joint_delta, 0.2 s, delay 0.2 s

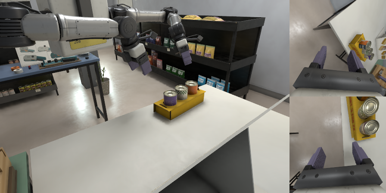R joints 95 25 -98 110 -89 64 1, 467 9 172, 5 33 -94, 99 -12 1, 76. L joints 72 79 -85 127 -124 51 95, 471 341 120, 56 -19 -80, 45 -75 49, 60. Torso joints 286. Base. Camera 999 -463 411, -66 60 -46, 69 72 -6

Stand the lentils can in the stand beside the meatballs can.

done
